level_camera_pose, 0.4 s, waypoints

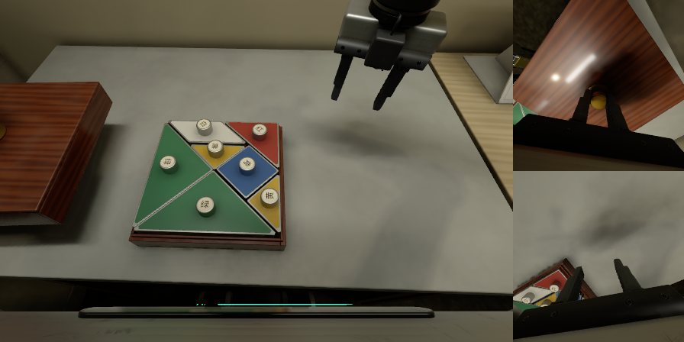R 161 257 302, 0 100 1, 94 1 -34, 56. L -387 251 227, 0 100 0, -55 0 83, 27. Base. Head 0 58. Camera 1257, 0 85 53, 100 0 0
R540564325500600501594501466056 L403563307500600500445500583027 B500500500 E500500

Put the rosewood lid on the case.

R556564325500600500594500466056 L430559306500600500447500585000
